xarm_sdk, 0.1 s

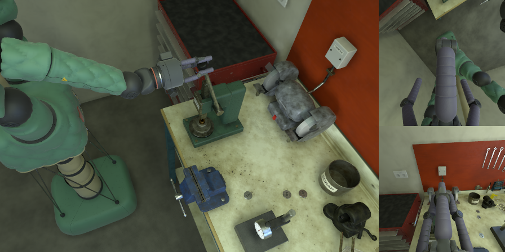R 626 -302 1412, 100 0 -1, 0 -87 50, 28. L 417 -51 1554, 0 0 -100, 0 -100 0, 102. Camera 334 -845 2022, 22 49 -84, 93 -37 2
right.set_servo_cartesian([625.9, -302.3, 1411.9, 90.6, -60.0, 89.4])
right.set_gripper_position(231)
left.set_servo_cartesian([416.8, -51.3, 1553.7, -179.9, 0.2, 0.0])
left.set_gripper_position(850)

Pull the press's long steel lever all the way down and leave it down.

right.set_servo_cartesian([555.0, -301.3, 1379.9, 89.8, -59.8, 90.1])
right.set_gripper_position(0)
left.set_servo_cartesian([416.4, -50.9, 1553.9, -179.9, 0.1, 0.0])
